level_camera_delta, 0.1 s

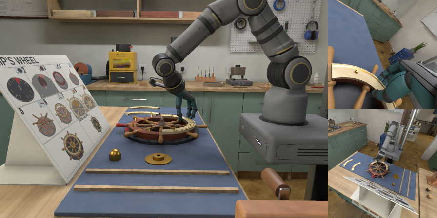R 79 216 859, 0 100 0, 82 0 57, 21, tips 12 22 105, 18 56 106, 3 56 106. Base. Camera 268, 0 21 98, 100 -1 0

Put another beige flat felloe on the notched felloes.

R500501500500500500504t500498500i500502500m500502500
